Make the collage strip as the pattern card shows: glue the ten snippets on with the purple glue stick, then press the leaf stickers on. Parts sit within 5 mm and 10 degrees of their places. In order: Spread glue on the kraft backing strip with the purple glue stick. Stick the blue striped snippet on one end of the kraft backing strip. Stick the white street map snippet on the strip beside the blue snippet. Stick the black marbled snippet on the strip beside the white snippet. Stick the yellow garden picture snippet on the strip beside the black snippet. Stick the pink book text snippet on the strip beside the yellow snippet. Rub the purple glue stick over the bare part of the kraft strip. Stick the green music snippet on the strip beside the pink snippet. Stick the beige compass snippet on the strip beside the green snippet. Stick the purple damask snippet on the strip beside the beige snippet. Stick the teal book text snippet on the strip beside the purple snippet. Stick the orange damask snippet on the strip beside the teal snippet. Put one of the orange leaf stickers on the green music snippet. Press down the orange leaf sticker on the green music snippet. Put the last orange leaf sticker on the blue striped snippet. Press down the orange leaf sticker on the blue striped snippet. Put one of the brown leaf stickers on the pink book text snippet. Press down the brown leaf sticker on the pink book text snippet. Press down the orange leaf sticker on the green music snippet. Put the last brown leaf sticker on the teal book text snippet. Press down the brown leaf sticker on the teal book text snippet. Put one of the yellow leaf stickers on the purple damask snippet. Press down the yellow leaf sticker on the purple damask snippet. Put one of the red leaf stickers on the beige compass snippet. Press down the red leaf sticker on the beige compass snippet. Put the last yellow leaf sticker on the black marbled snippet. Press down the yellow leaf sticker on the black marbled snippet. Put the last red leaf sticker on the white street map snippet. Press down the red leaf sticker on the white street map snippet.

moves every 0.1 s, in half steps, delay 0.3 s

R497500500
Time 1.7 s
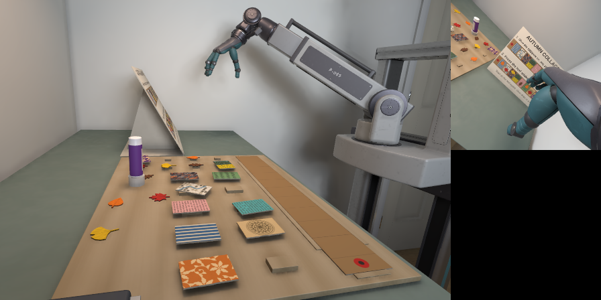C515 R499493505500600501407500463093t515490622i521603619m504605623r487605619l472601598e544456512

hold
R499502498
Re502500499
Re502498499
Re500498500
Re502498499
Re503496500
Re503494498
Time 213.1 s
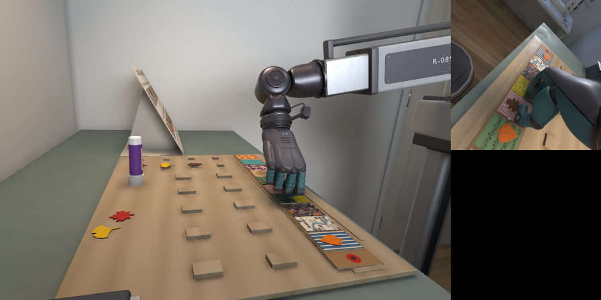C515 R534556377496598518525519405012t517525604i517569605m506537586r492532578l482533571e550497397

R507502502i499502501
Ri499503502
R501502502
hold
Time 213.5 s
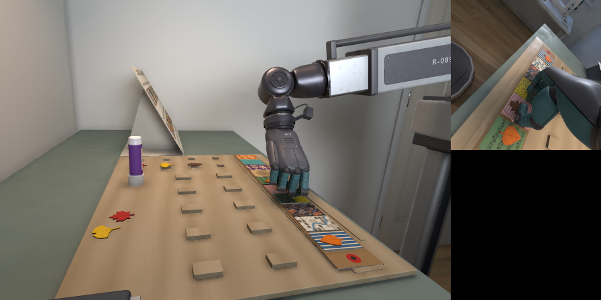C515 R536556378496598518525519405012t517525604i518569604m506537586r492532578l482533571e552497397

hold
R500496500
R498488501500502500500i499503502
R492480506500512500500
R488478514503526500500i500499499
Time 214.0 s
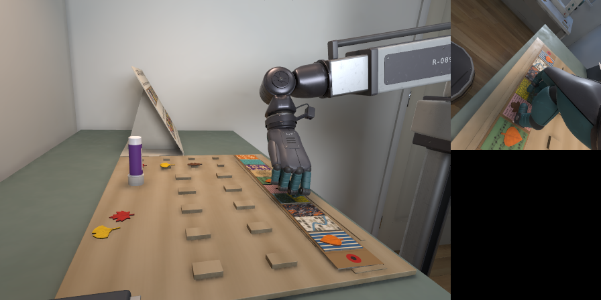C515 R537556378496598518525519405013t517525604i517569605m506537586r492532578l482533571e552496397

R484486522503542500500
R481496527503552500500
R478500527503558500500
R477500530503560500500
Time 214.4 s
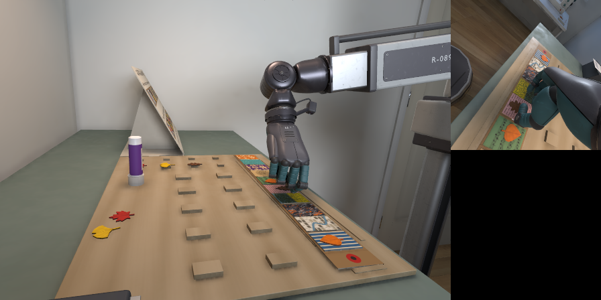C515 R535552380498598520513520403014t517525604i517571606m506537587r492532578l482533571e554493400

R477500530503558500500
R477500530503558500500
R477502530503560500500
R477502530502560499500
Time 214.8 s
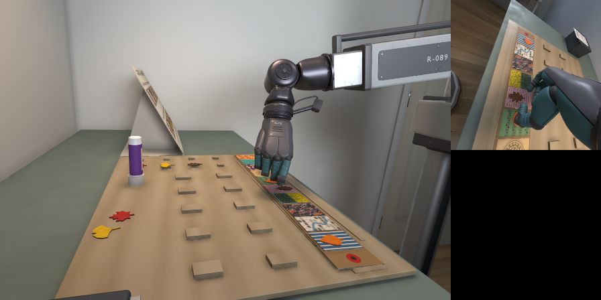C515 R531552386506598520472521406013t517525604i517571605m506537587r492532578l482533571e557493405

R477502530503558498500
R479502529503556498500
R482508526503550500500
R486514521503538500500
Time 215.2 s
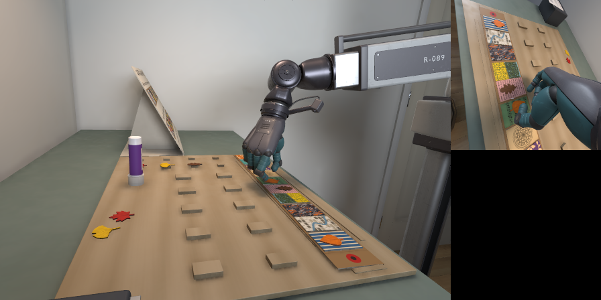C515 R528552391514597517440523423013t517525604i517571605m506537587r492532578l482533571e559493407

R491512512502522499500
hold
hold
hold
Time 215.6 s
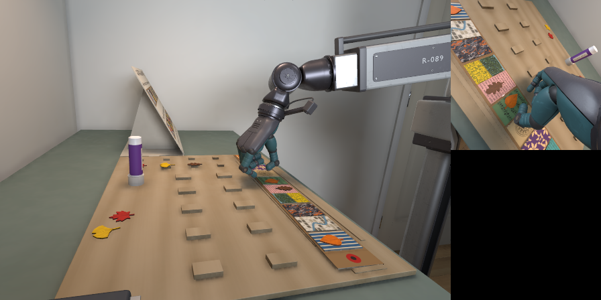C515 R524554396521597512417524450013t517525604i517571605m506537587r492532578l482533571e559494408

hold
R503504500
R507506502
R508508504
R507508502
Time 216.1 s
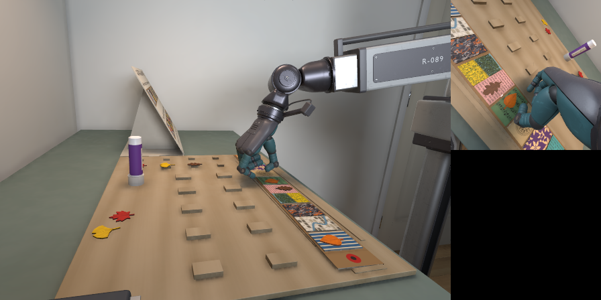C515 R524554397522597512416525452013t517525604i517571605m506537587r492532578l482533571e559494408

R506506501
R504504502
R505502504
R507502502
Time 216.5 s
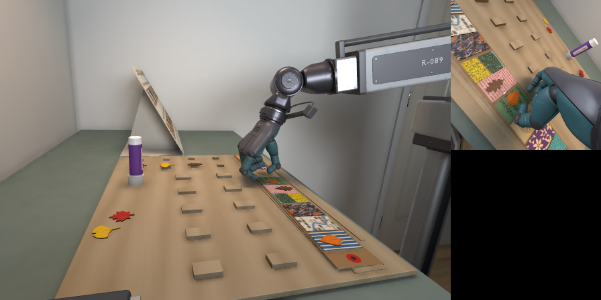C515 R526555397521597512416525452013t517525604i517571605m506537587r492532578l482533571e561495408

R507502502
R506500501i500499500
R503500500
hold
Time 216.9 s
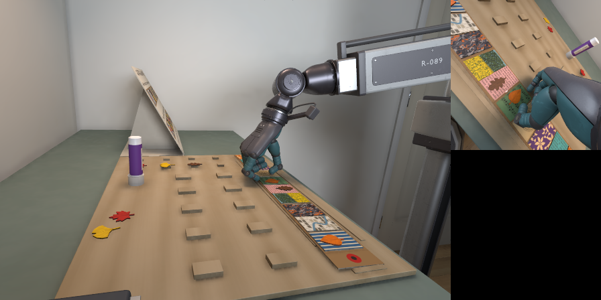C515 R527556398521597512416525452013t517525604i517571605m506537587r492532578l482533571e562495409

hold
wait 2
R494500499
R490500497
R490492497
